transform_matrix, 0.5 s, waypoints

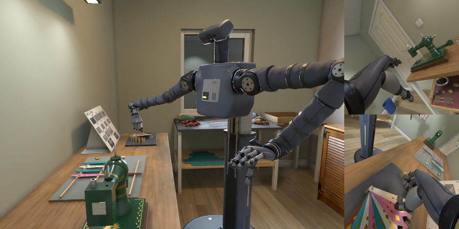R 207 -655 73, -12 6 -99, 28 96 3, 18, tips 17 24 107, 17 70 108, 6 43 74, -9 40 66, -22 40 59. L 337 379 153, 72 0 -70, -70 0 -72, 96, tips 15 12 123, 21 -106 124, 4 -106 125, -13 -107 122, -28 -104 102. Base. Camera 900 829 459, -54 -83 -16, -83 55 -1
right matrix: -0.953 0.280 -0.118 0.207 0.275 0.960 0.060 -0.655 0.130 0.025 -0.991 0.073; gripper: 0.018; thumb: 0.017 0.024 0.107; index: 0.017 0.070 0.108; middle: 0.006 0.043 0.074; ring: -0.009 0.040 0.066; little: -0.022 0.040 0.059
left matrix: 0.001 -0.695 0.719 0.337 -1.000 -0.005 -0.003 0.379 0.005 -0.719 -0.695 0.153; gripper: 0.096; thumb: 0.015 0.012 0.123; index: 0.021 -0.106 0.124; middle: 0.004 -0.106 0.125; ring: -0.013 -0.107 0.122; little: -0.028 -0.104 0.102
base: 0.000 0.000 0.000

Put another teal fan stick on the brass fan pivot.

right matrix: -0.928 0.365 -0.072 0.353 0.362 0.931 0.046 -0.536 0.084 0.016 -0.996 0.073; ring: -0.009 0.040 0.065
left matrix: 0.001 -0.696 0.718 0.337 -1.000 -0.004 -0.003 0.379 0.005 -0.718 -0.696 0.152
